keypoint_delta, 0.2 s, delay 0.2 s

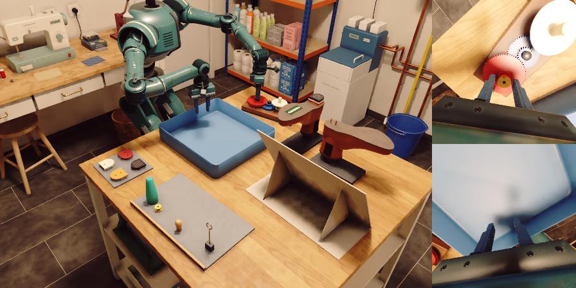R -65 876 1438, 0 100 0, -94 0 -35, 41. L 208 903 1626, 0 100 0, -8 0 -100, 37. Base. Camera 985, 0 60 80, 100 0 0

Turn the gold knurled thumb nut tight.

R500500500 L501500499543501517455500486 B500500500
